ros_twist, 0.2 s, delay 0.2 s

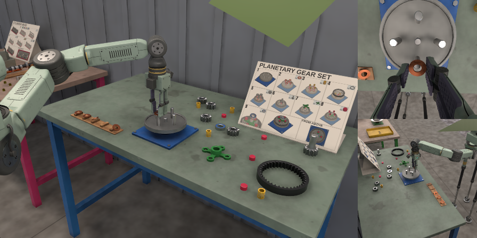R 782 -156 121, 0 0 -100, -14 -99 0, 31. Base. Camera -124 -720 600, 80 42 -44, 47 -88 1

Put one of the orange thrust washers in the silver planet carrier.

twist: {linear: {x: 0.000, y: -0.003, z: -0.021}, angular: {x: 0.00, y: 0.00, z: 0.00}}
gripper: {position: 0.022}
cmd_vel: {linear: {x: 0.000, y: 0.000}, angular: {z: 0.00}}
